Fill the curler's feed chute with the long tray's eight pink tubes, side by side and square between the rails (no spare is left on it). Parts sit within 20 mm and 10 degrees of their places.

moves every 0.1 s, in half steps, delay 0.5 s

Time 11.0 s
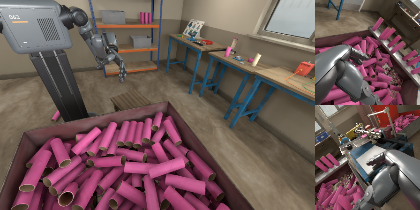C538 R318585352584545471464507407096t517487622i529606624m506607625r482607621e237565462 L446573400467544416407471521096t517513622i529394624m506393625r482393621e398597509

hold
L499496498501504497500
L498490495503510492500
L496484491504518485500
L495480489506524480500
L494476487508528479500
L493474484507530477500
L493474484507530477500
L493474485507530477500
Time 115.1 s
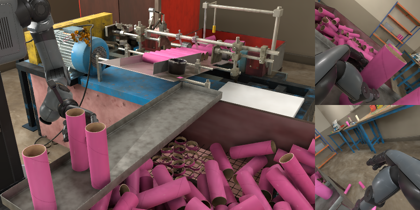C527 R353618424589545489484507402096t517487622i529606623m506607625r482607621e251599515 L446624452501526403400500499046t516489624i526427625m506426624r485427621e396633581

L581482565519488507500e553476526
L580486569521486507500e546476527
L578490571521486507500e540474526
L574490574521488507500e536472528
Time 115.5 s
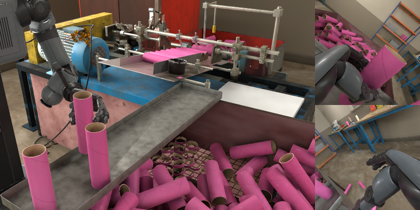C527 R353618424589545489484507402096t517487622i529606623m506607625r482607621e251598515 L455614460504533406400497495045t516489624i526427625m506426624r485427621e407630585

L571490578521488507500e534474530
L566490581521486507500e532472529
L564490583523486508500
L562490586523486508500
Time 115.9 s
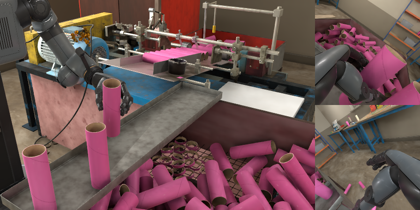C527 R354618424589545489484507402096t517487622i529606623m506607625r482607621e251598515 L472610474510547412401493485045t516489624i526427625m506426624r485427621e417624591

L557492588521486507500
L553492589521488507500e519470533
L548492592521488509500e519466535
L544492596523486510500
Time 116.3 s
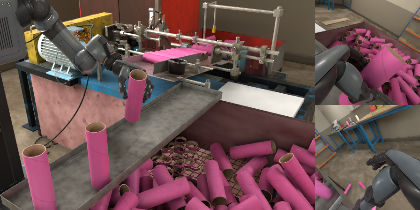C527 R353618424589545489484507402096t517487622i529606623m506607625r482607621e251598515 L488609491515561422404491474045t516489624i526427625m506426624r485427621e423618597

L540492597523486508500
L538490597521486507500
L533492598521486507500t502482498r500503499
L527492599523488508500e505468535
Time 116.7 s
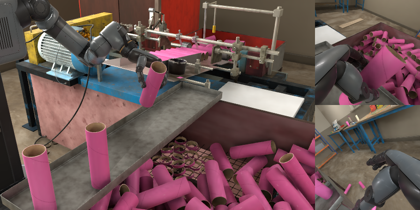C527 R353618424589545489484507402096t517487622i529606623m506607625r482607621e251598515 L500608511518573434407490464045t516489624i526427625m506426624r485427621e427612604

L523492601523488510500e502466537
L519492602521486507500e499470534
L515492601521486507500
L510492603523488510500
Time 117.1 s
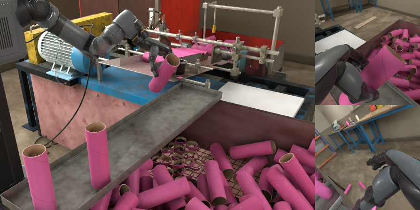C527 R353618424589545489484507402096t517487622i529606623m506607625r482607621e251598515 L509607532519584448412491453045t516489624i526427625m506426624r485427621e429607611

L506492604523488510500
L502494604523486508500
L496494603523486508500
L492498602523486508500e478476535
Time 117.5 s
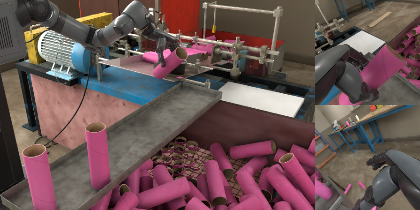C527 R353618424589545489484507402096t517487622i529606623m506607625r482607621e251599515 L514606555518592465418494444045t517489624i526427625m506426624r485427621e428601618

L488506601523486508500e474478536
L482512600521488507500e469486534
L478520600521488509500e465492529
L475524597523486510500e463492529
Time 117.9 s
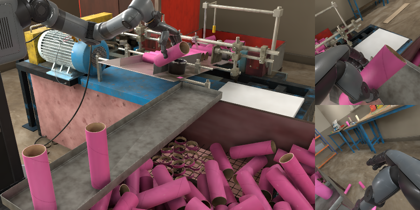C527 R353618424589545489484507402096t517487622i529606623m506607625r482607621e251599515 L515604578515597482424499435045t517489624i526427625m506426624r485427621e425596625

L471526595523486508500e461492528
L465528594523488508500e457494528
L461528593521488509500e456492526
L458530591521486509500e454494523
